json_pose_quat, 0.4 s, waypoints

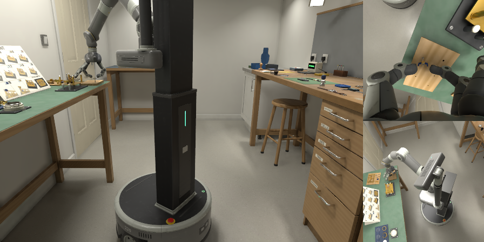R 671 -53 932, 2 3 -100, 51 86 3, 27, tips 0 -26 158, 30 124 157, 0 24 160, -30 125 157. Base. Camera -832 959 1130, 56 -77 -30, -81 -59 0
{"arm": {"position": [0.671, -0.053, 0.932], "rotation": [0.005, 0.265, 0.964, 0.014], "gripper": 0.027, "thumb": [0.000, -0.026, 0.158], "index": [0.030, 0.124, 0.157], "middle": [0.000, 0.024, 0.160], "ring": [-0.030, 0.125, 0.157]}, "base": [0.000, 0.000, 0.000]}

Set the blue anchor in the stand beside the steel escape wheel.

{"arm": {"position": [0.671, -0.053, 0.926], "rotation": [0.006, 0.265, 0.964, 0.015], "gripper": 0.028, "thumb": [0.000, -0.027, 0.158], "middle": [0.000, 0.025, 0.160]}}
